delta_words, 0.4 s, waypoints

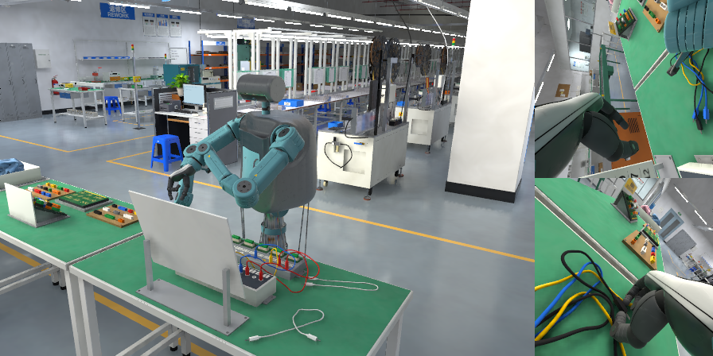R -467 833 1870, 0 100 0, -79 0 61, 6, tips 18 32 106, 18 62 107, 6 44 74. L -365 568 1632, -5 82 -57, 100 0 -9, 14, tips 15 -26 124, 15 -68 125, 7 -43 74. Base. Camera 832, 0 28 96, 100 -1 0

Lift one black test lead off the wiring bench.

R down 2 tipaway 0 close 5t500502500i500494500m500500500 L right 0t499500500i500500500m500500500 B500500500
